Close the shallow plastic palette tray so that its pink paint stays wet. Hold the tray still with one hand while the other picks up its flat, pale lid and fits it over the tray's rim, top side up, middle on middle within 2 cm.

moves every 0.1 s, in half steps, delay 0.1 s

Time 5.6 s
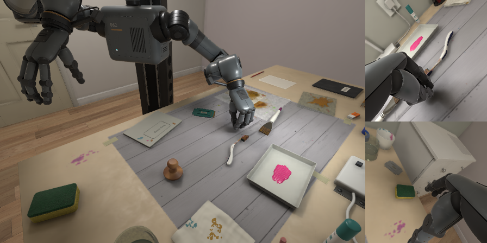C534 R425547358500600501471501404096t517487622i529606624m506607625r482607621e364508440 L551601395500600500460500592000t517460623i524448625m506449625r487449621e550569503

L518500557502528500500t500497499i500502499m500500499
L517502553502526500500e481480556
L514510543500520500500e472502541
L509518531500514502500m500501500e477506528
L504518518500508502500
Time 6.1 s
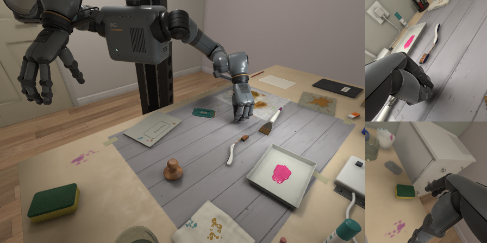C534 R425547358500600500471501404096t517487622i529606624m506607625r482607621e364508440 L555602408500600500482500598000t517459623i524448624m506449624r487449621e545564520

L503516510500504500500
L502510504
hold
R500500500 Lt501494498i500504499m500502499
Lt501491497i500506498m500503499
L500502500t501492497m500502499
L500490500t501498499i500500499m500497500r500495500e493514495
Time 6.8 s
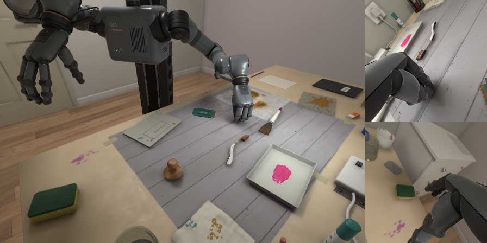C534 R425547358501600500471501404096t517487622i529606624m506607625r482607621e364508440 L556604410500600499485501599000t517458623i524448624m506450624r487449621e543564522

L498478496502498500500t500509500i501490500m500489500r499489500e489526487
L492474481500490500500t500516501i501486501m500485501r499485500e497528472
L488476463500480500500t500516501i501486501m500487500r499490500e510526457
L485486449500472500500m500491500r499492500e514530440
L482494441500466500500
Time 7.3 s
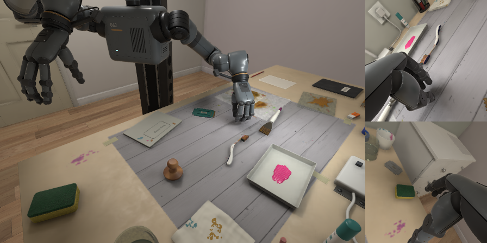C534 R425547358500600500471501404096t517487622i529606624m506607625r482607621e364508440 L555599406500600500478500597019t517471623i525435625m506436625r486435621e543570517

L480496438500464500500
L480496438500464500500
L480496440500466500500
L480496440500466498500
L480496440500466498500e506508413
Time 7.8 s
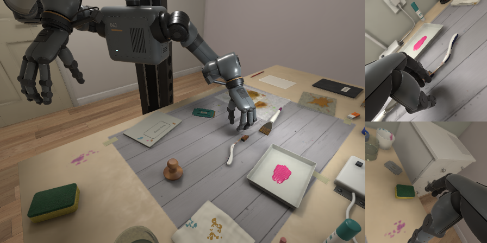C534 R425547358500600500471500404096t517487622i529606624m506607625r482607621e364508440 L550598390499600500448500585027t517475623i525431625m506431625r485431621e546578496

L480496440500466500500e506500413
L480496440500466500500e497502410
L480498442500466500500e487506411
L481502448500468500500
L484510455500474500500
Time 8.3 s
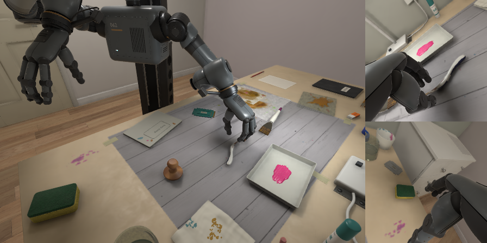C534 R425547358500600500471500404096t517487622i529606624m506607625r482607621e364508440 L544598372500600500422500562028t517475623i525431625m506431625r485431621e544580468

L489522473500484500500
L495530488t500497500i500505500m500503500r500503500
L498528496500498500500t500495500i499507500m500505500r500505500
L502518500t500495500i499507499m500505500r500505500
L500508500t500496500i499507499m500505500r500505500
